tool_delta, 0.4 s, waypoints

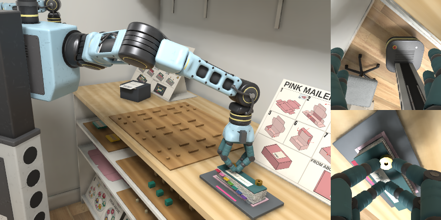R 220 472 785, 0 100 -8, 100 1 3, 14, tips 18 -14 131, 19 15 130, -19 5 127, -19 -7 128. L -501 301 1466, 0 100 0, 92 0 -39, 112, tips 19 66 131, 19 -66 131, -19 -66 131, -19 66 131. Base. Camera 538, 1 36 93, 100 -4 0

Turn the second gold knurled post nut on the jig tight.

R500497500501500522487t500509497i501487494m500497498r500504498 L500500500 B500500500
